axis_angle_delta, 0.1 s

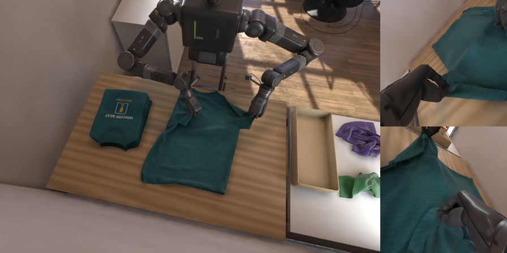R 382 5 56, 1 0 -100, 65 76 1, 0, tips 16 41 125, 21 53 126, 2 48 126, -13 47 122, -27 49 109. L 366 303 117, 0 0 -100, -97 24 0, 0, tips 16 -38 125, 22 -52 126, 8 -49 127, -12 -47 122, -28 -49 109. Base. Camera 915 96 1070, -39 -9 -92, -21 98 -1

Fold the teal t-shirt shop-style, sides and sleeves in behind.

right position: -0.3 1.2 1.6; rotation: 0.38 -0.11 0.92 1.1; thumb: 0.4 3.8 -2.2; index: -0.2 -2.3 -1.1; middle: 0.3 -1.0 -0.6; ring: 0.0 0.1 0.0; little: 0.0 0.1 0.0
left position: 0.0 0.0 0.0; thumb: 0.4 -3.9 -2.1; index: -0.3 2.4 -1.1; middle: -0.4 1.2 -0.7; ring: 0.0 0.0 0.0; little: 0.0 0.0 0.0
base: 0.0 0.0 0.0
